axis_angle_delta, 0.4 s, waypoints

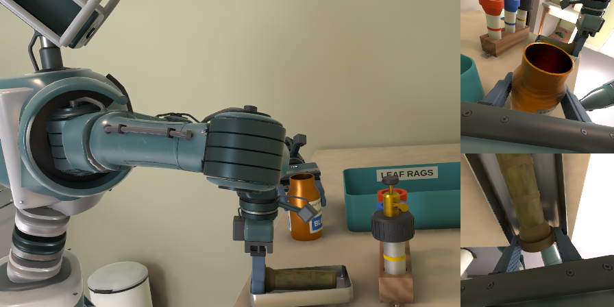R 306 -221 854, -11 5 -99, -38 -92 0, 53. L 507 -8 900, -24 -91 -35, -97 25 1, 72. Base. Camera 15 -1061 1280, 30 93 -21, 94 -32 -11

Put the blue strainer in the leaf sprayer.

right position: -0.1 0.0 0.0; rotation: 0.25 0.97 0.00 1.0; gripper: 6.3
left position: 0.0 0.0 0.0; rotation: -0.40 -0.61 0.68 0.1; gripper: 6.2
base: 0.0 0.0 0.0
